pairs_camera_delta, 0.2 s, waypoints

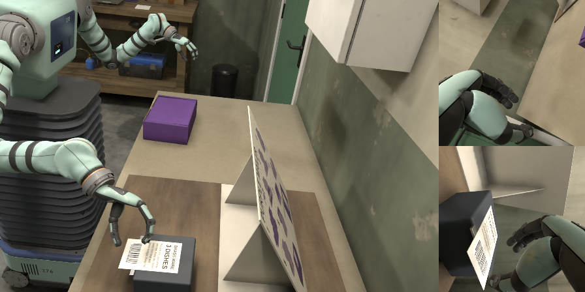R -172 183 693, 13 98 -15, 98 -15 -14, 45, tips 12 11 104, 18 68 105, 3 68 105. L -126 -374 1504, 39 80 46, -77 1 64, 35, tips 13 -15 105, 17 -63 105, 4 -64 106. Base. Camera 657, 10 -84 -53

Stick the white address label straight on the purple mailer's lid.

R: position x=-5 y=+19 z=+12 rotation rx=-0.6 ry=+1.1 rz=-1.0 grip=+1 thumb thumb_x=+0 thumb_y=-1 thumb_z=+0 index index_x=+0 index_y=+0 index_z=+0 middle middle_x=+0 middle_y=+0 middle_z=+0 | L: position x=+0 y=+0 z=+0 thumb thumb_x=+0 thumb_y=+0 thumb_z=-1 index index_x=+0 index_y=+0 index_z=+0 middle middle_x=+0 middle_y=+0 middle_z=+0 | base forward=+0 left=+0 turn_left=+0.0
